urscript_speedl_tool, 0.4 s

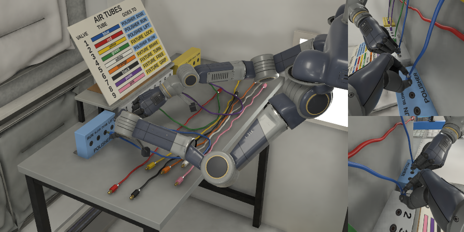R -147 873 1446, -66 65 37, -49 0 -87, 1, tips 18 35 124, 16 57 126, 7 45 63, -10 43 55, -22 42 50. L -210 875 1338, -65 65 40, -51 1 -86, 2, tips 15 -35 125, 16 -58 126, 7 -45 62, -10 -43 56, -22 -42 51. Base. Camera 933, -1 52 86, 100 1 0

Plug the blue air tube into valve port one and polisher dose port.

speedl(in_tool([0.004, -0.001, 0.005, 0.00, 0.00, 0.00]), a=5) # right
rq_move(254) # right
set_thumb([-0.002, -0.036, 0.022]) # right
set_index([-0.005, 0.033, 0.022]) # right
set_middle([0.000, 0.000, 0.000]) # right
set_ring([0.000, 0.000, 0.000]) # right
set_little([0.000, 0.000, 0.000]) # right
speedl(in_tool([0.003, 0.001, 0.004, 0.00, 0.00, 0.00]), a=5) # left
rq_move(255) # left
set_thumb([0.000, 0.000, 0.000]) # left
set_index([0.000, 0.000, 0.000]) # left
set_middle([0.000, 0.000, 0.000]) # left
set_ring([0.000, 0.000, 0.000]) # left
set_little([0.000, 0.000, 0.000]) # left
set_base([0.000, 0.000, 0.000])
